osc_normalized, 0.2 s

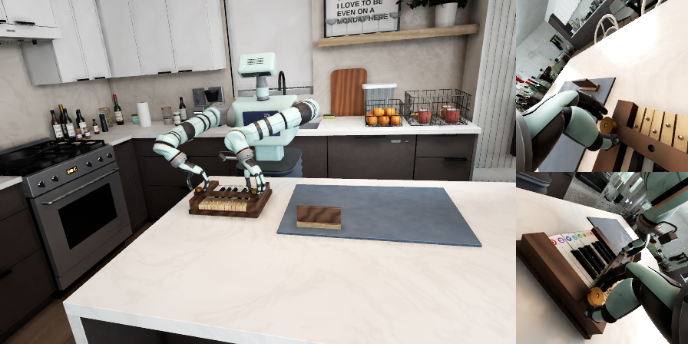R 618 -116 997, 0 1 -100, -14 99 1, 38, tips 13 14 105, 20 64 106, 5 65 105. L 613 113 997, 1 -1 -100, -49 -87 0, 37, tips 13 -15 105, 20 -64 105, 5 -64 106. Base. Camera 1672 481 1450, -90 -30 -33, -29 95 -8

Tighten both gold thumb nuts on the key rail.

[0.000, 0.003, -0.005, 0.007, 0.003, 0.050, 0.06, 0.000, 0.000, 0.000, 0.000, 0.000, 0.000, 0.000, 0.000, 0.000, -0.003, -0.001, -0.005, 0.003, -0.009, 0.040, 0.07, 0.000, 0.000, 0.000, 0.000, 0.000, 0.000, 0.000, 0.000, 0.000, 0.000, 0.000, 0.000]
